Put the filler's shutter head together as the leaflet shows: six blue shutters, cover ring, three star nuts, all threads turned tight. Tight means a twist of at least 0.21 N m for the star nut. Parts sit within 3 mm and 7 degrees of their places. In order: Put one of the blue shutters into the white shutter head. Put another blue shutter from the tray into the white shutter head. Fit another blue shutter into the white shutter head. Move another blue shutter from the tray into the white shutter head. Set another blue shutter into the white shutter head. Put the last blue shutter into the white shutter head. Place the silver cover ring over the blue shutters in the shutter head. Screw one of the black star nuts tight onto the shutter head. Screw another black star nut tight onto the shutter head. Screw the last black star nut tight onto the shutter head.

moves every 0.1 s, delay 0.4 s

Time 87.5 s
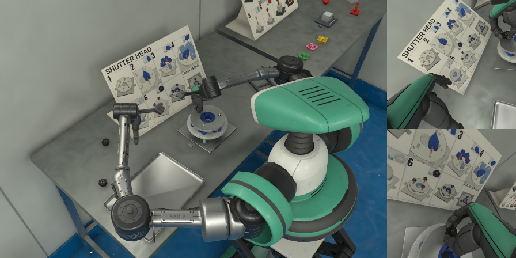C549 R508767506499600500475500597016t516533623i524559625m507568625r490543556l478542551e592732517 L454754469500600500514500401096t515512623i524394624m506395625r490460566l479461559e464717362

R502498500t500499500i500501500m500501500e501491502 L470512509500486500500t500487500i500512500m500513500
R502494500t500498499i500502499m500501499e501488502 L462515512500482501500t500489500i500510500m500512500
R502486500i500502499m500502499e501482502 L456518514500479501500t500490500i500504500m500506500
R503475502t500491500i500510500m499507499r500499502l500499501e502475502 L453520515500478501500t500495500i500504500m500505500
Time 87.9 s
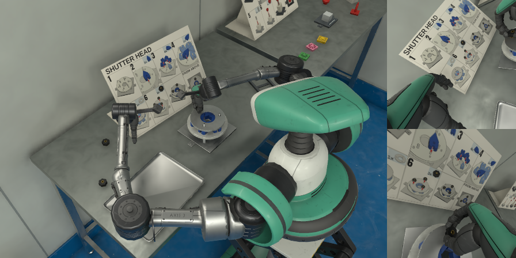C549 R508767506499600500475500597019t515531624i524560625m507569626r490543556l478542551e592730517 L449755470500600500521500402080t515502625i524408625m506406625r490460566l479461559e464718363

R505466506t500487501i500515501m499510500r500498506l501498505e507468503 L454525515501477501500t500496500i500502500
R508460512m499506500r500499505l500498504e513464503 L460529512501478501500
R513456519m500501500r500499503l500500504e518468502 L472531508500481501500t500499500
R517454523r500500502l500499504 L485529504500486501500t500498500i500502500m500502500
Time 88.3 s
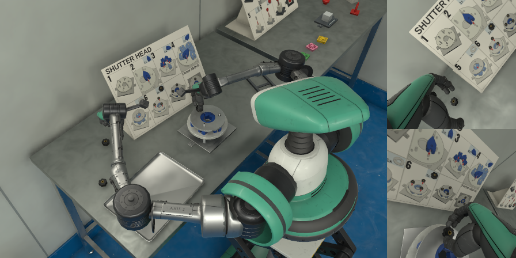C549 R509761506499600500476500597026t515528623i524565624m507573625r490543556l478542551e593723518 L432763476500600499547499412059t515490624i524417625m506416625r490460566l479461559e464719373

R519453525r500500502l501499504e523479501 L494522502500492502500t500493500i500504500m500504500r500500499l500500499
R519455526500500499500m500499500r500500502e521477499 L498515501500496501500t500499500i501500500m500501500r500500501l500500501
R519455526r500500502e519481499 L500508500i500499500m500499500l500500501
R517457524r500500502l500500501e516486498 Lt500503500i500498500r500500501
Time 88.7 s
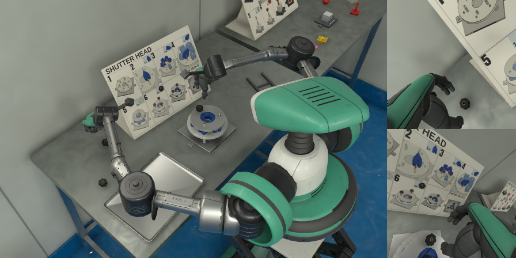C549 R513744513499600500476500597046t515517624i524577625m506578625r490541562l478540556e599711519 L419775480501600500569499428055t515488624i524419625m506419625r490460566l479461559e466723383

R515465520e512489498
R512472516r500500502 Lt500501500
R508480512r500499501
R505487508
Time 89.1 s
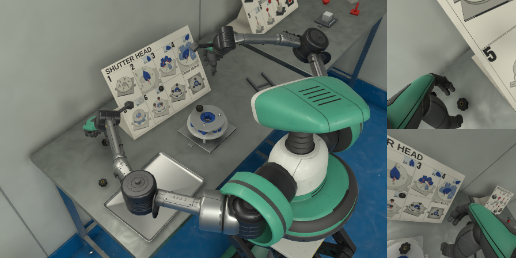C549 R521725524500600500476500597046t515517624i524577625m506577625r490541564l479539559e607703519 L419779480500600499572500430052t515487624i524419625m506419625r490460567l479461560e467725384

Re502496499
hold
hold
hold
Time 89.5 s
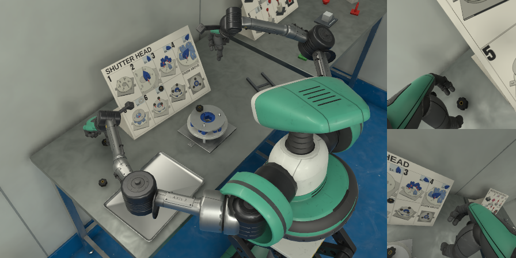C549 R525716529500600500476500597046t515517624i524577625m506577625r490540566l479539560e610700518 L419779480500600500572500430053t515487624i524419625m506419625r490460567l479461560e466725384

hold
hold
hold
hold
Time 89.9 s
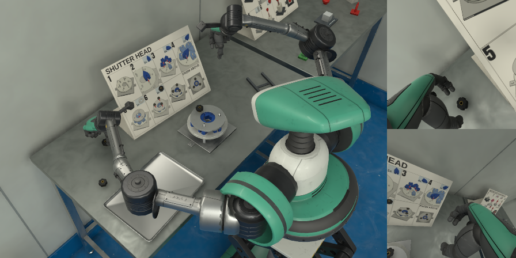C549 R525716529500600500476500597046t515517624i524577625m506577625r490540566l479539560e610699518 L419779480500600499572500430053t515487624i524419625m506419625r490460567l479461560e467724384

L503505503t500495500i500505500m500505500
L506511505501499501500t500489500i500511500m500511500
L506516504t500488500i500512500m500512500
L502515502t500489500i500512500m500512500
L500511500t500490500i500506500
L500506500t500497500i500506500m500505500
Li500501500m500501500
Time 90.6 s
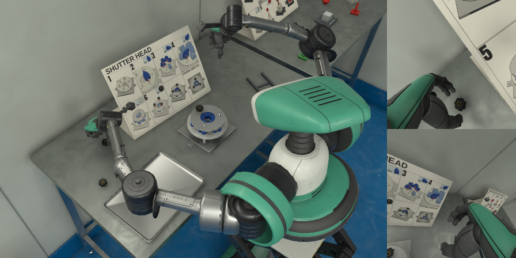C549 R525716529500600500476500597046t515517624i524577625m506577625r490540566l479539560e610700518 L420782482499600500572501431039t515480625i524427626m506427625r490460567l479461560e467726385

Lt500495498i499503499m500503498r500500498l500500499
Lt501488496i499505498m500505497r500500497l500500497
Lt501486496i499506498m500506498r500500497l501500497
Lr500500497
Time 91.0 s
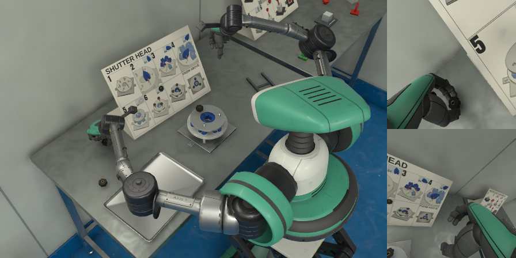C549 R525716529500600500476500597046t515517624i524577625m506577625r490540566l479539560e610699518 L420786482499600501572501431023t515473625i524435626m506435626r490460567l479461560e467727385

Li499506498m500507498r500500497l501499498
Lr500500497l501500498
Lr500500497l500500498
L500498500r500500497l500500498
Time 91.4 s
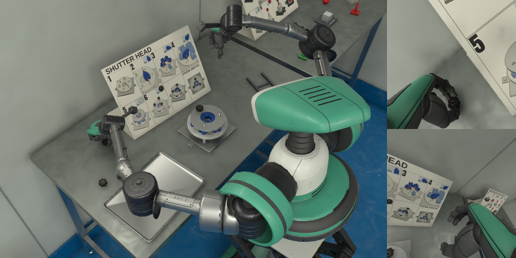C549 R525716529500600500476500597046t515517624i524577625m506577625r490540566l479539560e610700518 L420786482499600500572501431020t515471624i524436625m506436625r490460564l479461557e467728385

L501489500
L503479499r500499497l500499498
L512471493500499500500
L525469486500497499500e493483475
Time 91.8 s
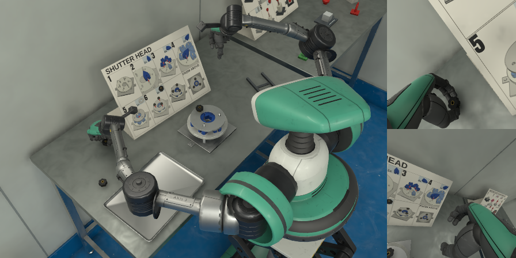C549 R525716529500600500476500597046t515517624i524577625m506577625r490540566l479539560e610700518 L420786482499600500572501431020t515472624i524437625m507436625r490460560l479460555e467728385

L541475480500495499500i499506499r500499499l500499498e493484468
L552483477500494499500e495489468
L559486483500494500500e498492478
L563486493500494500500t502487497r499498499e500492494
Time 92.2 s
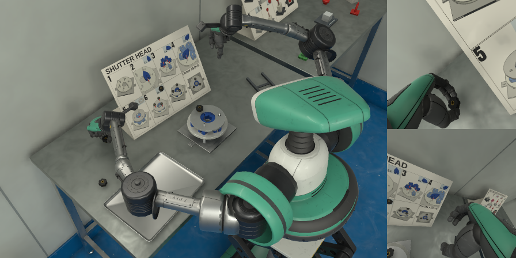C549 R525716529500600500476500597046t515517624i524577625m506577625r490540566l479539560e610700518 L424777480499600500573501431020t515472624i524437625m507436625r490459557l478459552e465723380

L565487502500494499500e501492509
L564487509499494499500e502492520
L563486513499494499500e504492530
L563485516500494499500e507491536
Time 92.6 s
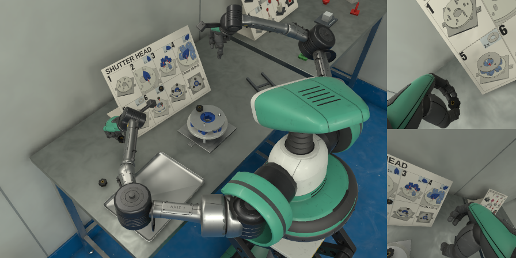C549 R525716529500600500476500597046t515517624i524577625m506577625r490540566l479539560e610700518 L445770472499600501578502438020t515472624i524437625m507436625r490458556l478458551e464719371

L563486517500494499500
L562486518500494500500
L562488518499494500500
L561490517500495499500e523492547
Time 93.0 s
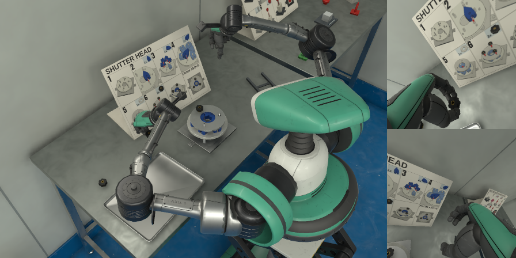C549 R525716529500600500476500597046t515517624i524577625m506577625r490540566l479539560e610700518 L471765475499600501583501445020t516472624i524436625m507436625r489457556l478458551e466715381

L554496515500495499500
L543501512500496500500
L529507508
L517509504500499500500
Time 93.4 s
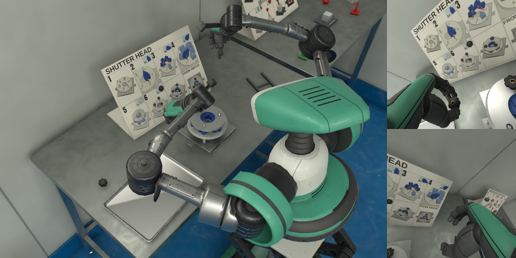C549 R525716529500600500476500597046t515517624i524577625m506577625r490540566l479539560e610700518 L500759483500600500588501453020t516472624i524436625m507436625r489457556l478458551e473713400

L507507502
hold
hold
hold
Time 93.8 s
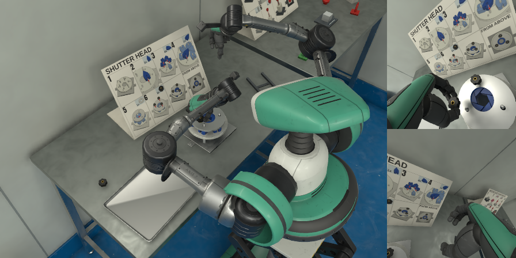C549 R525716529500600500476500597046t515517624i524577625m506577625r490540566l479539560e610700518 L513761486499600500590501456020t516472624i524436625m507436625r489457556l478458551e480713411

L501500499
L503502499
L504503499
L502504500
L501505500
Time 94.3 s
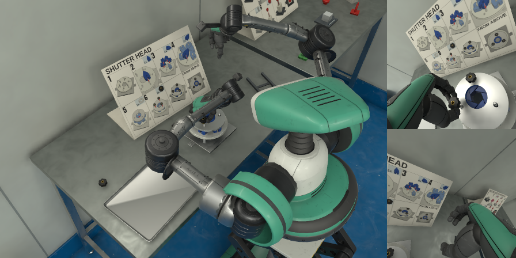C549 R525716529500600500476500597046t515517624i524577625m506577625r490540566l479539560e610700518 L514762487499600500590501457020t516472624i524436625m507436625r489457556l478458551e481714411

L500506500
L500506500
L500505500
L500505499
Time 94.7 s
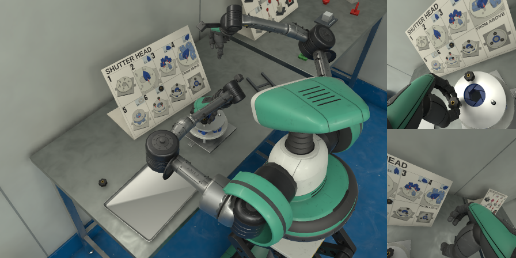C549 R525716529500600500476500597046t515517624i524577625m506577625r490540566l479539560e610700518 L515763487499600500590501457020t516471624i524436625m507436625r489457556l478458551e481715412

hold
L500502499
L500500500
hold
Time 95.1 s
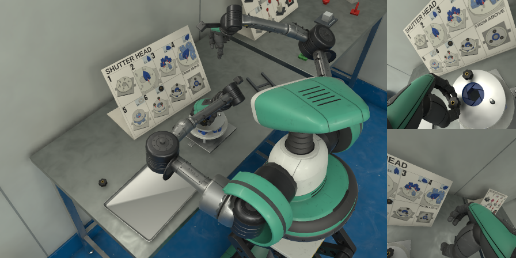C549 R525716529500600500476500597046t515517624i524577625m506577625r490540566l479539560e610700518 L515766487499600500590501457020t516472624i524436625m507436625r489457556l478458551e481716412

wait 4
Lt500491498i500504499m499504499
L500501497500500499500t500498500i500501500m500501500
L505501484t500501500i500499500m500499500e495497493
L512501475t500502500i499499500m500499500e495488492
L520501496t500503500i499502499m500499500e509490510
L520501525t500503500i497510498m500498500e523495526
